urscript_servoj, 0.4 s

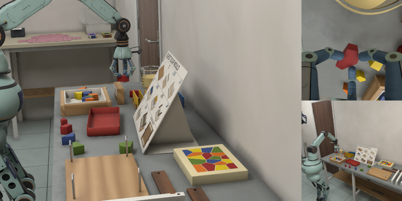R joints -5 46 80 -1 48 116, 585 57 67, 0 0 -100, -34 -94 0, 32, tips 0 -26 133, 20 12 133, -20 12 132. Torso joints 308. Base. Camera 185 -2310 586, 21 94 -26, 97 -23 -3
servoj([-0.0954, 0.8049, 1.3990, -0.0097, 0.8419, 2.0218])
rq_move(197)
set_thumb([0.000, -0.026, 0.133])
set_index([0.020, 0.012, 0.133])
set_middle([-0.020, 0.012, 0.132])
set_torso([0.308])
set_base([0.000, 0.000, 0.0000])

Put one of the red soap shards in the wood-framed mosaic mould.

servoj([-0.0938, 0.7833, 1.4050, -0.0093, 0.8584, 1.9936])
rq_move(223)
set_thumb([0.000, -0.022, 0.131])
set_index([0.016, 0.008, 0.130])
set_middle([-0.017, 0.008, 0.130])
